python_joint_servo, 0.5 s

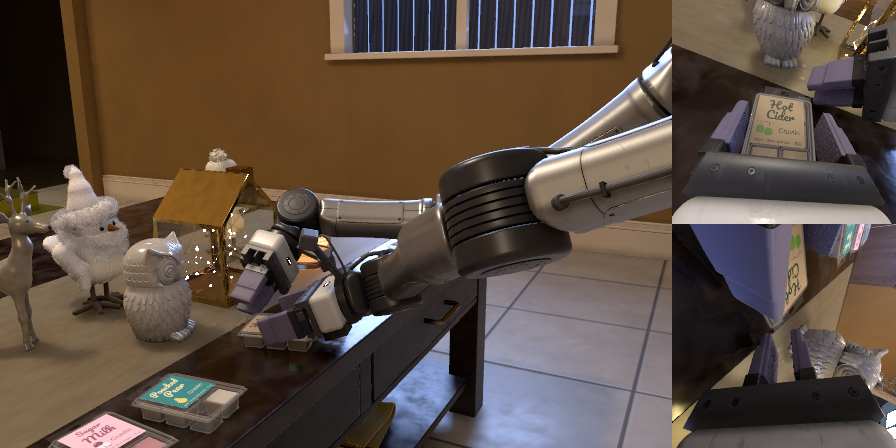R joints 44 19 -16 50 75 -70 10, 697 -236 518, 36 72 -59, 14 58 80, 20. L joints 68 -16 -117 51 4 -60 -68, 634 -179 514, 93 -12 -36, -13 -99 0, 79. Torso joints 20. Base. Camera 436 687 873, 13 -96 -24, -99 -12 -2
right.servo_j([0.763, 0.326, -0.277, 0.876, 1.308, -1.221, 0.171])
right.gripper.move(0.020)
left.servo_j([1.194, -0.275, -2.042, 0.898, 0.072, -1.045, -1.185])
left.gripper.move(0.079)
torso.move(0.020)
base.move(0.000, 0.000, 0.000)

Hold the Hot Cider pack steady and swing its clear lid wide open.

right.servo_j([0.774, 0.307, -0.284, 0.853, 1.299, -1.207, 0.167])
left.servo_j([1.184, -0.278, -2.046, 0.887, 0.064, -1.039, -1.179])
left.gripper.move(0.076)
